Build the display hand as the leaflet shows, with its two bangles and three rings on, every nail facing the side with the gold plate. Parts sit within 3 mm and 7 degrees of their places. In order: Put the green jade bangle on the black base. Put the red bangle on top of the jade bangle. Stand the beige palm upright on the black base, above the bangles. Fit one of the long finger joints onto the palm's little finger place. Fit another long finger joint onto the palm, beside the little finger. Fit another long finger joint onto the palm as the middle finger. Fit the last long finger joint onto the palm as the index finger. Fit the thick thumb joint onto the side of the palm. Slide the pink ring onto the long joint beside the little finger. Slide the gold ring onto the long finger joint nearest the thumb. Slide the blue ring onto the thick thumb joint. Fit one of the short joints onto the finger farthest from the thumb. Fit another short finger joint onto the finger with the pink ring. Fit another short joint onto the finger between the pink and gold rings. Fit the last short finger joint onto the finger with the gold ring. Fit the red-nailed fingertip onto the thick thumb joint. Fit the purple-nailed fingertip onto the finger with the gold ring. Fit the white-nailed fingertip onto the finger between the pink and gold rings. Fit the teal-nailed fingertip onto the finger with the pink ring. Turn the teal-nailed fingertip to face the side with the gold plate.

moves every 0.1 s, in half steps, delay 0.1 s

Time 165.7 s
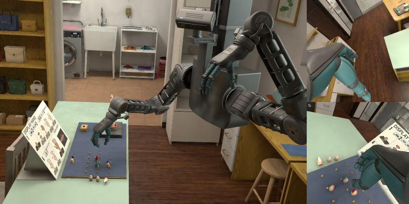C521 R448713631499600498421498439030t514524624i523569625m506569625r490540566e522684717 L559579499501600500589499545096t515512623i521394624m504394625r487393622e630603492

R499560393500486500500
R500566403502488501500
R500568417501490503500
R500560443499492502500
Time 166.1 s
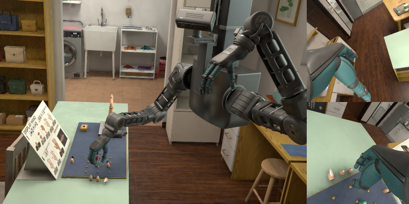C521 R448727610499600499427498432030t514524624i523569625m506569625r490540566e518690701 L559579499501600500589499545096t515512623i521394624m504394625r487393622e630603492

R499544471
R500524493500498500500
R501508498
R500502500
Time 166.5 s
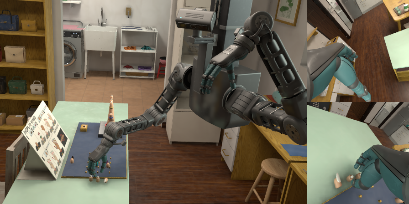C521 R448733606498600499429498430030t514524624i523569625m506569625r490540566e518691697 L559579499501600500589499545096t515512623i521394624m504394625r487393622e630603492

hold
Rt501502500i500498500m500498500
R502510501t501503500i500499500
R502522501t500501500i500499500
R502530501t500502500i500499500m500499500
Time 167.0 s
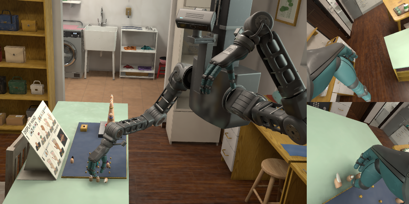C521 R448736606498600499429498430026t515526624i523568625m506567625r490540566e519691697 L559579499501600500589500545096t515512623i521394624m504394625r487393622e630603492

R502532501t500500501m500500501
R502528501t500503500i500499500m500498500
R500520500t500499500i500501500m500501500
R500510500i500501500m500501500
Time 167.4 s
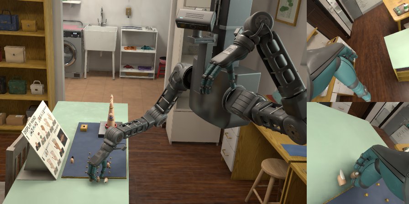C521 R449741606499600499429498430024t515528624i523567625m506566625r490540566e520691697 L559579499501600500589499545096t515512623i521394624m504394625r487393622e630603492

Rm500501500
hold
hold
Rt500505500i500496500m500495500
hold
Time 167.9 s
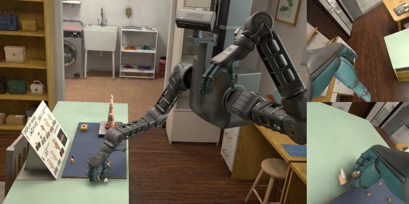C521 R449742606498600499429498430025t515527624i523567625m506566625r490540566e520692697 L559579499501600500589500545096t515512623i521394624m504394625r487393622e630603492

Ri500496500m500495500
Rt500504500i500496500m500496500
Ri500496500m500497500
Rt500501500i500499500
